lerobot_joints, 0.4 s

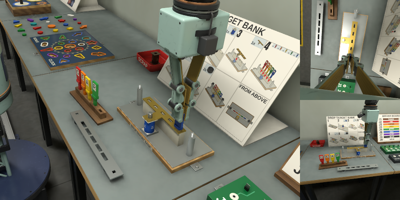R joints 61 46 85 0 49 28, 455 -774 112, -1 0 -100, 100 2 -1, 4. Torso joints 143. Base. Camera 81 -1218 506, 45 71 -54, 86 -51 6
{"j1.pos": 61.1, "j2.pos": 46.4, "j3.pos": 84.9, "j4.pos": -0.4, "j5.pos": 48.8, "j6.pos": 28.1, "grip.pos": 3, "t1.pos": 143.2, "forward.pos": 0.0, "left.pos": 0.0, "turn_left.pos": 0.0}

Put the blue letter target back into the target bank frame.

{"j1.pos": 61.1, "j2.pos": 46.4, "j3.pos": 84.9, "j4.pos": -0.4, "j5.pos": 48.8, "j6.pos": 28.1, "grip.pos": 13, "t1.pos": 143.2, "forward.pos": 0.0, "left.pos": 0.2, "turn_left.pos": 0.0}
